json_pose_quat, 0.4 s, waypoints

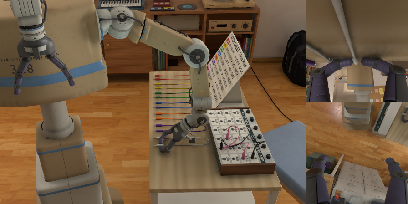R 284 11 1239, 0 0 -100, 0 100 0, 126, tips 0 -74 146, 0 74 147. L 91 401 742, -20 -68 -70, 96 -27 0, 16, tips 0 16 129, 0 -16 130. Base. Camera 1145 78 1732, -79 23 -57, 28 96 -2
{"right": {"position": [0.284, 0.011, 1.239], "rotation": [0.001, 0.000, -1.000, 0.001], "gripper": 0.126, "thumb": [0.000, -0.074, 0.146], "index": [0.000, 0.074, 0.147]}, "left": {"position": [0.091, 0.401, 0.742], "rotation": [0.230, 0.736, 0.557, -0.308], "gripper": 0.016, "thumb": [0.000, 0.016, 0.129], "index": [0.000, -0.016, 0.130]}, "base": [0.000, 0.000, 0.000]}

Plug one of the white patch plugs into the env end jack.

{"right": {"rotation": [0.000, 0.000, -1.000, 0.001]}, "left": {"position": [0.092, 0.402, 0.740], "rotation": [0.231, 0.738, 0.557, -0.304], "gripper": 0.012, "thumb": [0.000, 0.012, 0.130], "index": [0.000, -0.013, 0.131]}}
